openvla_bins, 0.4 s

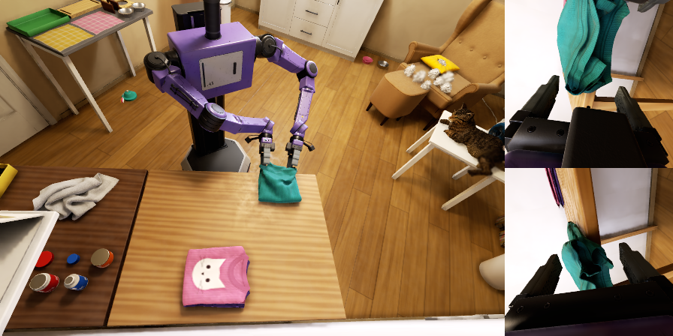R 59 -14 1074, -4 95 -31, -10 31 95, 92. L 190 -8 1090, -23 91 -33, -10 32 94, 92. Base. Camera 883, 10 -56 -82

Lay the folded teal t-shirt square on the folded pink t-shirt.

128 139 121 133 127 127 249 126 138 121 130 127 125 249 128 128 128
